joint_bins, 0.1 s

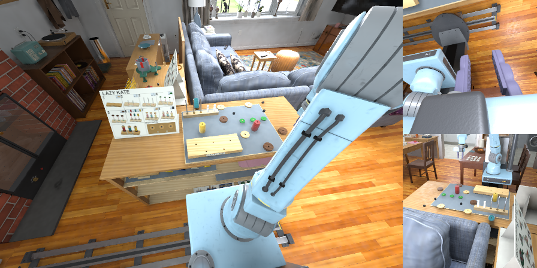R joints 33 11 -18 115 -14 64 -70, 320 -300 290, 0 0 -100, -1 -100 0, 31. Torso joints 535. Base. Head -10 52. Camera 14 171 716, 61 -11 -79, -18 -98 0

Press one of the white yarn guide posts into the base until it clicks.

121 133 132 126 130 124 140 108 128 128 128 128 128 128
